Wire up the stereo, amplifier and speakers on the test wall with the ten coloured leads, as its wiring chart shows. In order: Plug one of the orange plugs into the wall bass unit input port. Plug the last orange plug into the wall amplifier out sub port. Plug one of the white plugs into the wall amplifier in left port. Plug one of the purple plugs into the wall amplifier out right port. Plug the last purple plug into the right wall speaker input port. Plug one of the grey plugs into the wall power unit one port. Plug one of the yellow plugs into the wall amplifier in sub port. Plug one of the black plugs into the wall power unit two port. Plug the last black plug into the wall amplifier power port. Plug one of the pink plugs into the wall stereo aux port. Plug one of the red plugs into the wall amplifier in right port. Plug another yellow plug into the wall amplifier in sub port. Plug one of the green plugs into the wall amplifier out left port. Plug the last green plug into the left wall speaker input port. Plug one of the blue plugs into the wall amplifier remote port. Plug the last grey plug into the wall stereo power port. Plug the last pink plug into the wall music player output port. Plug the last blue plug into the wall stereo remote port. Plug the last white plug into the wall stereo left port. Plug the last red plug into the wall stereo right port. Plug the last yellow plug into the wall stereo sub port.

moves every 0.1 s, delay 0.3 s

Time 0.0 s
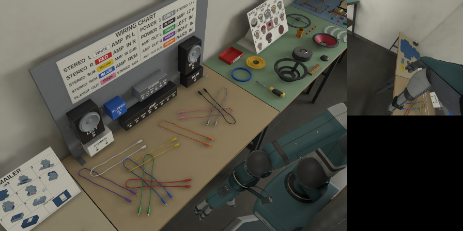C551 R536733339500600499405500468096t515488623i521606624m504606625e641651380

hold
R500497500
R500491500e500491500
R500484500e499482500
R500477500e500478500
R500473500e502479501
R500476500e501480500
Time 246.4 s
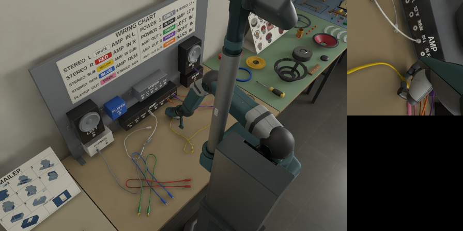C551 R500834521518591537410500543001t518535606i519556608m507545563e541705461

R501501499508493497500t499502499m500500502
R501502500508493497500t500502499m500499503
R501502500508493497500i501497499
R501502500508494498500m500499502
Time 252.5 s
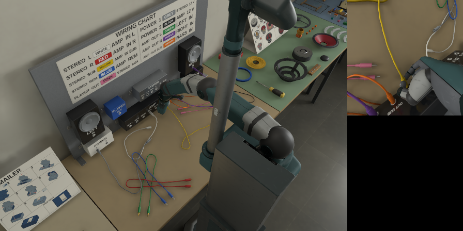C551 R488822532513570570453567442001t519534606i519556608m506545563e537713458

R498500503
hold
R499499501i501494497
Rt500507496i502493496
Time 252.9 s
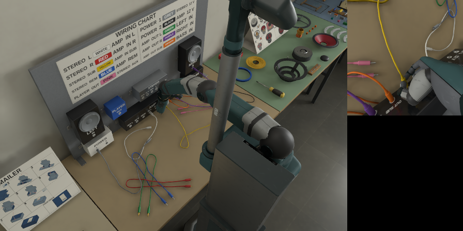C551 R487822533514570570453567442001t519534606i518556608m506545563e537716458

Rt500508496i502492496
Rt500511494i502489493
Rt501517490i503484489m500500501
R499499502t501521487i503481486
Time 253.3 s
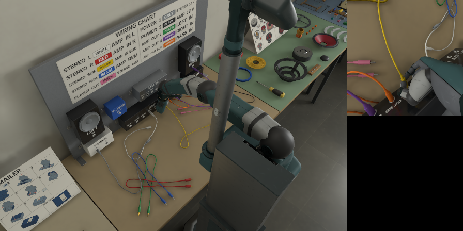C551 R486822533513570570453567442001t519534606i519556608m506545563e537717458

R498498503i504480486
R496497505m500500499
R496497506
R496498507
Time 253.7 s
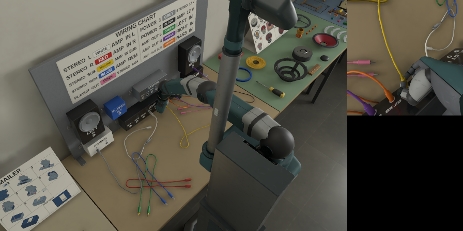C551 R486822533514570570453567442001t519534606i519556608m506545563e537717458

R495498507
R495498506
R494498505
R494498504
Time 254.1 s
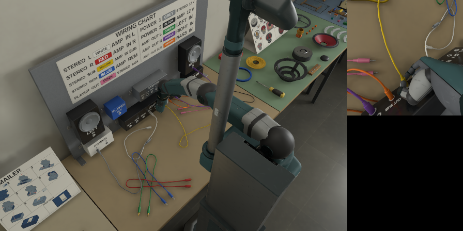C551 R486822534514570570453567442000t519535606i519556609m506545562e537720458

R495496504
R495496505
hold
R496497505
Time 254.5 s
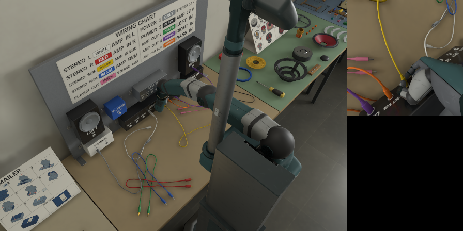C551 R485823535514570570453567442000t520535606i519556609m506545562e537723457

hold
hold
R498498503t499518489i504482487
R501498500t499516491i504483489
R501498499t499515492i503484490
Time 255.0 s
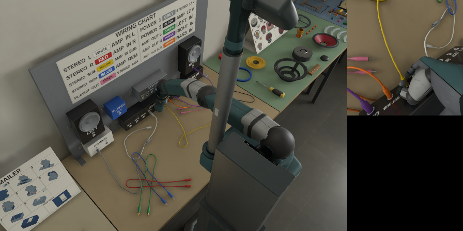C551 R485822535514570570453567442000t521535606i519556609m506545562e537723457

R501499499t499514492i503485490
Rt499513493i503486491
R500499500t500510495i502489494
Rt500503498i500496498
